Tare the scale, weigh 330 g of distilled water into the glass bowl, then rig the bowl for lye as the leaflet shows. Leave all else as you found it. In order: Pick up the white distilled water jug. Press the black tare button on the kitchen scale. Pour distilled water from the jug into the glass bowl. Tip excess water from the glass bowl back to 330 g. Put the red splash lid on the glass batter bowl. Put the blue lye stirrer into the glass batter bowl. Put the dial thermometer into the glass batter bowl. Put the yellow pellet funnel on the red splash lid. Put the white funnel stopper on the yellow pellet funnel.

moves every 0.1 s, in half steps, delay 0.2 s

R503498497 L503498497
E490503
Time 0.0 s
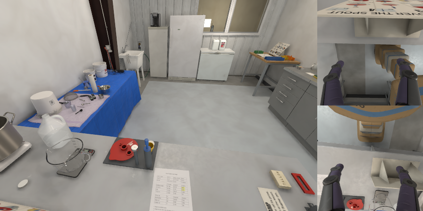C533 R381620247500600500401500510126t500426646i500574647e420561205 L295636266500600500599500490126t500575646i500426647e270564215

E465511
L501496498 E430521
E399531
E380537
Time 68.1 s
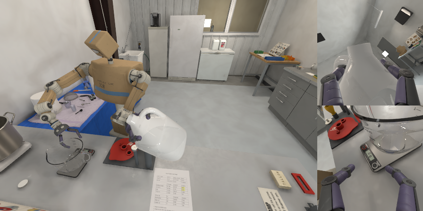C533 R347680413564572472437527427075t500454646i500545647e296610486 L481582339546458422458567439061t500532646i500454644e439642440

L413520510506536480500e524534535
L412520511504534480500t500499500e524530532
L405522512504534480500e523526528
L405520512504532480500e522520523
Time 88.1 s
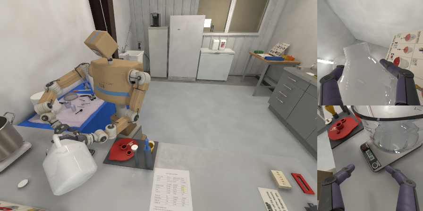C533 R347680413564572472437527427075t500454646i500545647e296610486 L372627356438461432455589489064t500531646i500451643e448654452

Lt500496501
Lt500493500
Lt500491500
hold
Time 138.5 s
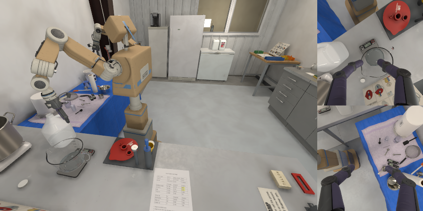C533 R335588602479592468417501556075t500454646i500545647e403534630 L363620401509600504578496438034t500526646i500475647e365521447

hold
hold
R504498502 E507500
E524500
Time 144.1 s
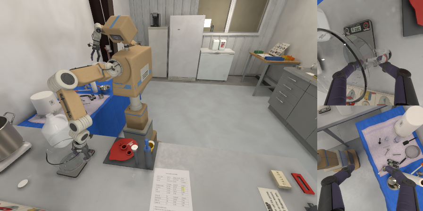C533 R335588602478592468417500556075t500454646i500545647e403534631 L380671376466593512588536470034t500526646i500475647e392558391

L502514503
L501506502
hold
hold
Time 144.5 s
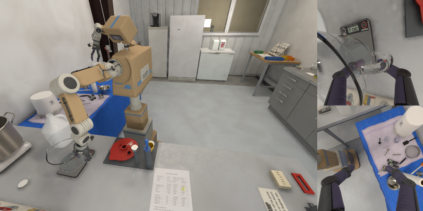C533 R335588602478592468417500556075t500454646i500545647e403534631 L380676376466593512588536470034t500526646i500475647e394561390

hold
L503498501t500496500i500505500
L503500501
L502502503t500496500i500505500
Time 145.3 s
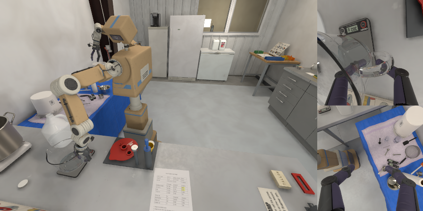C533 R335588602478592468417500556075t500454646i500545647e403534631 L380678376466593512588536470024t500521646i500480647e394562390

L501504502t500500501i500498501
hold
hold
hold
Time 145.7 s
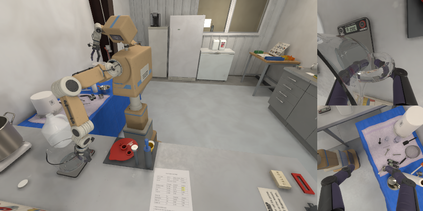C533 R335588602478592468417500556075t500454646i500545647e403534631 L380680376466593512588536470016t500518645i500485646e395564390

Lt500494500i500505500
Li500505500
Lt500494500i500505500
Lt500494500i500505500
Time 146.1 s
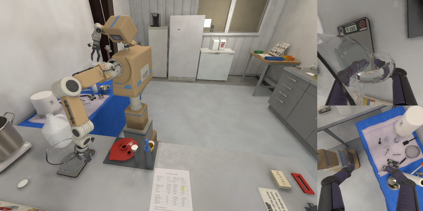C533 R335588602478592468417500556075t500454646i500545647e403534631 L380680376466593512588536470017t500517646i500483647e395564390

Lt500494500i500505500
Lt500494500i500505500
Lt500496498i500507497
Lt500488493i500520490
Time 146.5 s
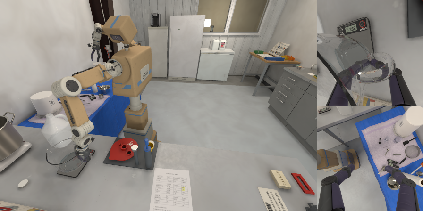C533 R335588602478592468417500556075t500454646i500545647e403534631 L380680376466593512588536470003t500509646i500489647e395564390

Lt500481488i500530481
Lt500479487i500532479
Lt500479488i500532480
hold
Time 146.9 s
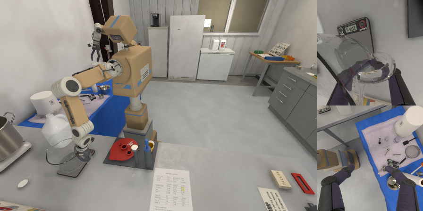C533 R335588602478592468417500556075t500454646i500545647e403534631 L380680376466593512588536470000t500506645i500491646e395564390

hold
hold
hold
L504494500
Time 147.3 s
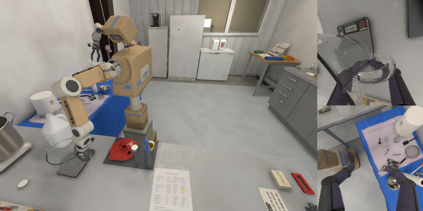C533 R335588602478592468417500556075t500454646i500545647e403534631 L380680376466593512588536470000t500506645i500491646e395564390

hold
L506494501
hold
hold
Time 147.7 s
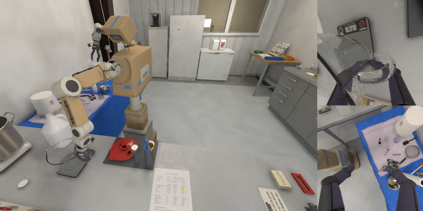C533 R335588602478592468417500556075t500454646i500545647e403534631 L380680376466593512588536470000t500506645i500491646e395564390

L503490501499500498500
L501488502
L498482501500500496500
L495476503498500494500
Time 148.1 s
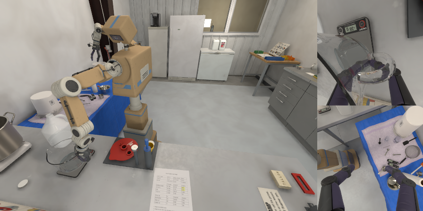C533 R335588602478592468417500556075t500454646i500545647e403534631 L380680376466594512589535470000t500506645i500491646e394564390

L492470503499500491500
L489468502500500488500
L488468500500500488500
L487468501500500488500
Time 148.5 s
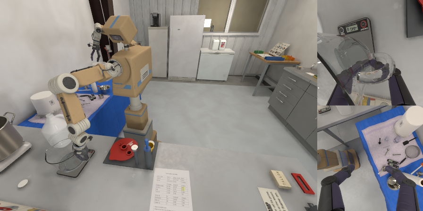C533 R335588602478592468417500556075t500454646i500545647e403534631 L378677376471595511590531470000t500506645i500492646e392559391

L485470503501500490500
L485470503502500489500
L487464501501500490500
L487464501501502490500
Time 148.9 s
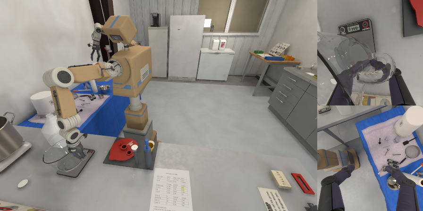C533 R335588602478592468417500556075t500454646i500545647e403534631 L376673376482598510593521470000t500508646i500493646e387553394

L487470501501502490500t500476486i500529481
L487474501500500493500
L487474501501500494500
L489476502500500496500
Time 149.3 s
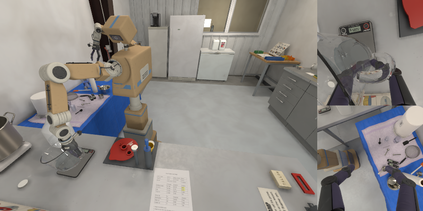C533 R335588602478592468417500556075t500454646i500545647e403534631 L373668376494599511595509469000t500509646i500494646e383549398

L493480500499500498500
L497484502500500504500
L498484501
L501486502502500511500
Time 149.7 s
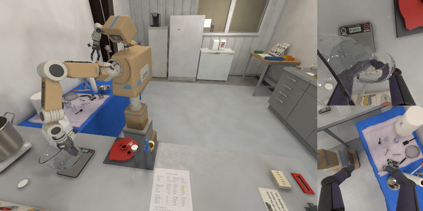C533 R335588602478592468417500556075t500454646i500545647e404534631 L371666376502600510595501469000t500508646i500493646e379547401

hold
hold
hold
L501488502501500509500i500528482
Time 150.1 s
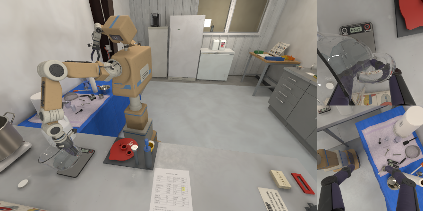C533 R335588602478592468417500556075t500454646i500545647e404534631 L370666376501599510595503469000t500508646i500493646e380547401

hold
L501484502
L503476501
L501466502502500506500
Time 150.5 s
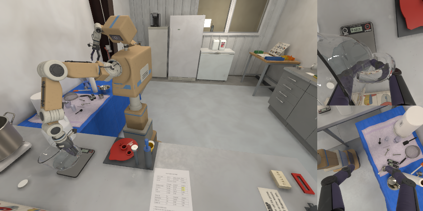C533 R335588602478592468417500556075t500454646i500545647e404534631 L370666376500599510595503469000t500508646i500493646e380547401

L502456503
L500450504502502506500
L499440503500504504500
L499432506502506503500e500464519
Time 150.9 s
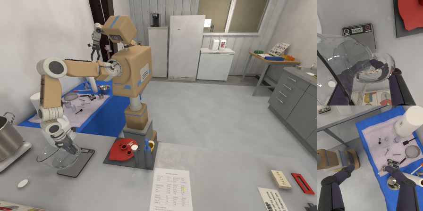C533 R335588602478592468417500556075t500454646i500545647e404534631 L370662377500599511595503470000t500508646i500493646e380544402

L497424507502508503500e501460523
L495422510501510502500e503458527
L493422512501512502500e504458528
L491424513501512502500e504462528
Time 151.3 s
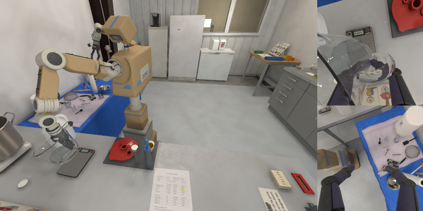C533 R335588602478592468417500556075t500454646i500545647e404534631 L370650377503599511594501466000t500508646i500493646e378536408

L490424514500514500500e504462528
L489424516500516500500e503464531
L486426519500518500500e502468532
L484430520500518500500e500474533
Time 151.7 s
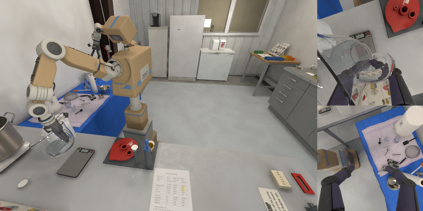C533 R335588602478592468417500556075t500454646i500545647e404534631 L368637380508599510590497458000t500508646i500493646e377527416

L480434520500520500500e499478532
L480438520499520498500e498480530
L478446521499520498500e497484525
L479450523500518500500e496488524
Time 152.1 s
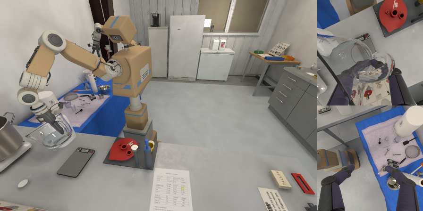C533 R335588602478592468417500556075t500454646i500545647e404534631 L364624383514599508584493446000t500508646i500493646e375521425

L477454524500518500500e495492525
L476458525500520500500t500475485i500528483e494492523
L474462526499520498500e492494522
L474466526499520498500e494496520
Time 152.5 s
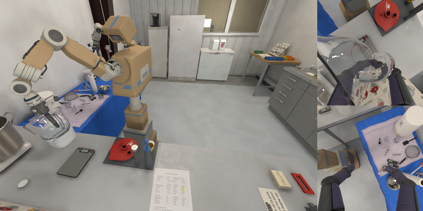C533 R335588602478592468417500556075t500454646i500545647e404534631 L359616387519598503575487435000t500508646i500493646e373518434

L472470527500518500500e493500519
L472474527500518500500e492502517
L474476526500518500500e491502515
L477482524498516501500e491502513
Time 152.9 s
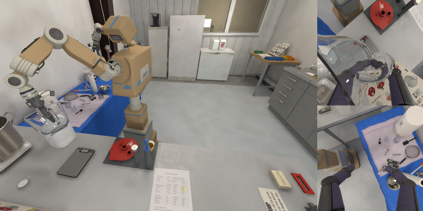C533 R335588602478592468417500556075t500454646i500545647e404534631 L353611392524597498565482426000t500508646i500493646e370518441

L481484522498512501500e494504509
L486488519501510502500e496504500
L491488515502508503500e498502494
L495488510504504502500e501500490
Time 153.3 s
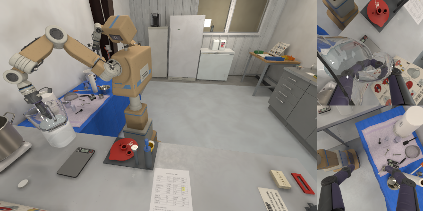C533 R335588602478592468417500556075t500454646i500545647e404534631 L348610397527596492555477420000t500508646i500493646e367519447

L499488506504502502500e503500486
L502488503e505498485
Le505498485
L502488503505500504500e505498485
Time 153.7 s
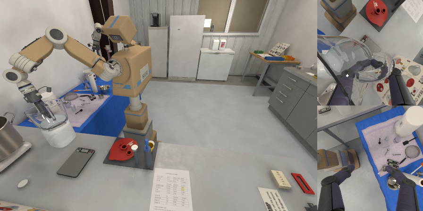C533 R335588602478592468417500556075t500454646i500545647e404534631 L346610398529595490551476418000t500508646i500493646e366519449

Le505498485
Le505498485
Le506496487
Le506496487
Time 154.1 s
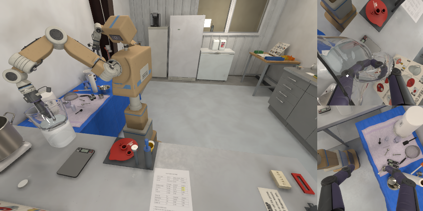C533 R335588602478592468417500556075t500454646i500545647e404534631 L346610398529595491551476417000t500508646i500493646e366520449

Le506496487
Le506498487
Le506498487
Le506496487
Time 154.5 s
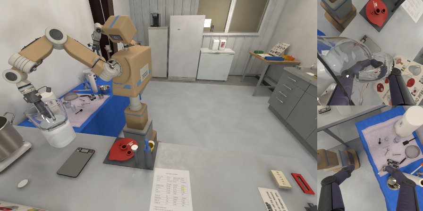C533 R335588602478592468417500556075t500454646i500545647e404534631 L346610398529595491551476417000t500508646i500493646e366519449

Le506496487
Le506496487
L504488502505500504500e506498487
Le506496487
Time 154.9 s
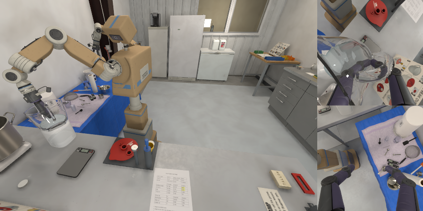C533 R335588602478592468417500556075t500454646i500545647e404534631 L346610398529595491551476417000t500508646i500493646e366519449

Le507496488
Le507496488
Le507496488
Le507496488
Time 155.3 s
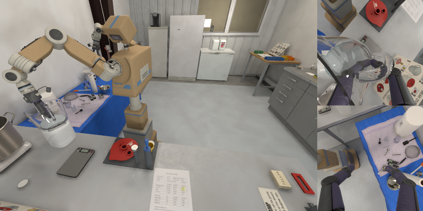C533 R335588602478592468417500556075t500454646i500545647e404534631 L346610398529595491551476417000t500508646i500493646e366519449

Le507496488
Le507496488
Le507496488
Le507496488
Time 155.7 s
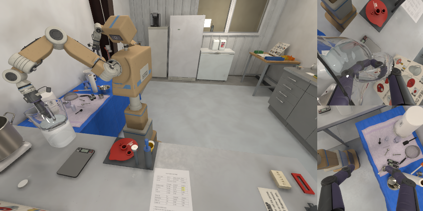C533 R335588602478592468417500556075t500454646i500545647e404534631 L346610398529595491551476417000t500508646i500493646e366520449

Le505496490
Le505496490
Le507496488
Le507496488
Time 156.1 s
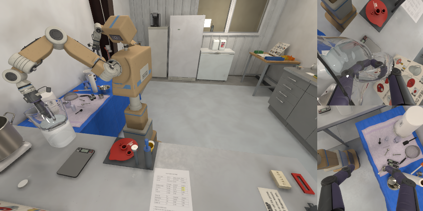C533 R335588602478592468417500556075t500454646i500545647e404534631 L346610398529595491551476417000t500508646i500493646e366520449

Le507496488
Le507496488
Le507496488
Le507496488
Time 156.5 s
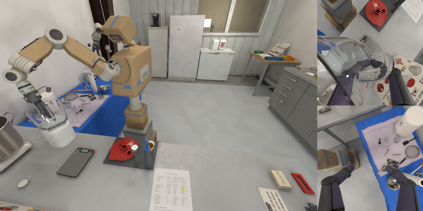C533 R335588602478592468417500556075t500454646i500545647e404534631 L346610398529595491551476417000t500508646i500493646e366520449

Le507496488
Le507496488
Le507496488
Le507496488
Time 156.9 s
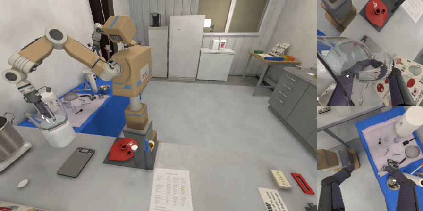C533 R335588602478592468417500556075t500454646i500545647e404534631 L346610398529595491551476417000t500508646i500493646e366520449

Le505496490
Le505496490
L502488503e505496490
L502488506e505498490
